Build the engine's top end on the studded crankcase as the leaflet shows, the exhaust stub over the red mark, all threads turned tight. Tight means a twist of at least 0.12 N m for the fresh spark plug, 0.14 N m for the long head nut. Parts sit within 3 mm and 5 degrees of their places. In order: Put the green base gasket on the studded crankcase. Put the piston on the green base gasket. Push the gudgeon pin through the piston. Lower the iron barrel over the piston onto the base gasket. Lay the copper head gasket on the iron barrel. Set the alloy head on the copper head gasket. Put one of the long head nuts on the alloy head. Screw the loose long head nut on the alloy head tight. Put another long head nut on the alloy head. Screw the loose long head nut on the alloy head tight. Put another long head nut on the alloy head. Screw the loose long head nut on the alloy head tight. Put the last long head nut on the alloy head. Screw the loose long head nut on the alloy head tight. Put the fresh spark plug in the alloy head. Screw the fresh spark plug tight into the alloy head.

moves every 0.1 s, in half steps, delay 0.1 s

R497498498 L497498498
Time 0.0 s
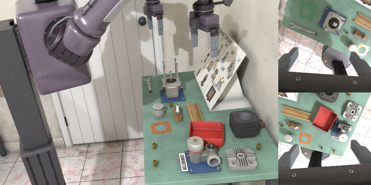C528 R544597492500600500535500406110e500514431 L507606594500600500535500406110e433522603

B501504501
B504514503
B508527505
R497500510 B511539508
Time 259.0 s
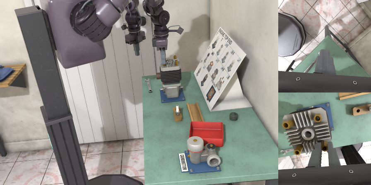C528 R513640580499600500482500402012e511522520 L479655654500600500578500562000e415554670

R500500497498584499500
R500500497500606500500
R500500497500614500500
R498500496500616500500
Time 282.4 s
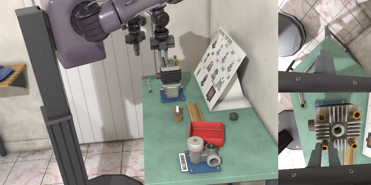C528 R513641580500600500600500491014e524545512 L479655654500600500578500562000e415554670

R497500498500524500500
R497500498500514500500
hold
hold
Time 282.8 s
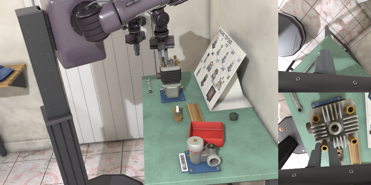C528 R513641580500600500599500483014e524546512 L480655654500600500578500562000e415554670

R498498496500500500524
hold
hold
hold
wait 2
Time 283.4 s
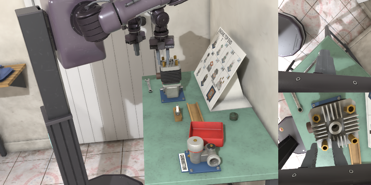C528 R513641580500600500599500483038e524546512 L479655654500600500578500562000e415554670

hold
hold
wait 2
R498486496
R499468492502498501500e495474494
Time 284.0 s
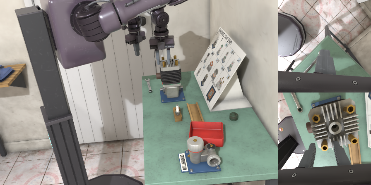C528 R513640580500600500599500483038e524545511 L479655654500600500578500562000e415554670

R503472472502490501500e494458478
R510498438500480500500e501472454
R514528413500470500500e509498437
R516546403500460500500e514522423
